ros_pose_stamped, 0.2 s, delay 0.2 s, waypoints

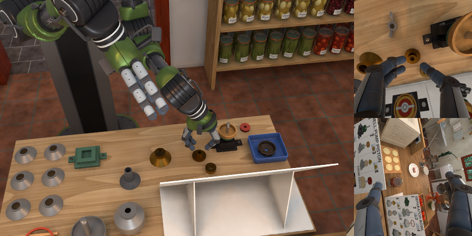R 792 159 484, 75 34 -57, 65 -21 73, 126, tips 0 -75 146, 12 74 147, -12 74 147. L 597 330 62, 0 0 -100, 50 87 0, 29, tips 0 23 146, 12 -22 147, -12 -23 147. Camera 1242 58 968, -64 19 -74, 30 95 -1
right_pose: {position: {x: 0.7920, y: 0.1589, z: 0.4837}, orientation: {x: 0.643, y: 0.610, z: 0.438, w: 0.150}}
right_gripper: {position: 0.1261}
right_thumb: {thumb_x: 0.0000, thumb_y: -0.0749, thumb_z: 0.1456}
right_index: {index_x: 0.0115, index_y: 0.0736, index_z: 0.1467}
right_middle: {middle_x: -0.0115, middle_y: 0.0736, middle_z: 0.1467}
left_pose: {position: {x: 0.5965, y: 0.3301, z: 0.0618}, orientation: {x: 0.258, y: 0.966, z: 0.002, w: 0.000}}
left_gripper: {position: 0.0286}
left_thumb: {thumb_x: 0.0000, thumb_y: 0.0231, thumb_z: 0.1456}
left_index: {index_x: 0.0115, index_y: -0.0224, index_z: 0.1467}
left_middle: {middle_x: -0.0115, middle_y: -0.0228, middle_z: 0.1468}

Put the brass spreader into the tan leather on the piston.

right_pose: {position: {x: 0.7916, y: 0.1582, z: 0.4840}, orientation: {x: 0.644, y: 0.612, z: 0.436, w: 0.148}}
left_pose: {position: {x: 0.5962, y: 0.3302, z: 0.0318}, orientation: {x: 0.258, y: 0.966, z: 0.002, w: 0.000}}
left_gripper: {position: 0.0202}
left_thumb: {thumb_x: 0.0000, thumb_y: 0.0181, thumb_z: 0.1456}
left_index: {index_x: 0.0115, index_y: -0.0179, index_z: 0.1467}
left_middle: {middle_x: -0.0115, middle_y: -0.0178, middle_z: 0.1468}
